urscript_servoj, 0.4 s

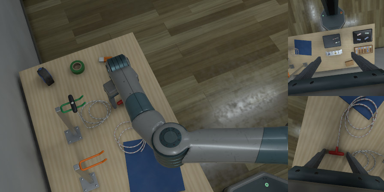R joints 84 19 101 70 92 79 168, 503 -740 817, 0 0 -100, 98 22 0, 88. L joints 127 14 -92 88 -54 98 -104, 522 -7 1247, 0 0 -100, 0 100 0, 128. Torso joints 676. Camera 612 -237 1911, -16 -40 -90, -92 39 -1
servoj([1.4673, 0.3300, 1.7708, 1.2179, 1.6104, 1.3802, 2.9314]) # right
rq_move(79) # right
servoj([2.2156, 0.2412, -1.6108, 1.5346, -0.9487, 1.7035, -1.8177]) # left
rq_move(0) # left
set_torso([0.676])

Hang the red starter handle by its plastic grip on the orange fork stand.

servoj([1.4655, 0.3331, 1.7712, 1.2086, 1.6073, 1.3824, 2.9376]) # right
rq_move(206) # right
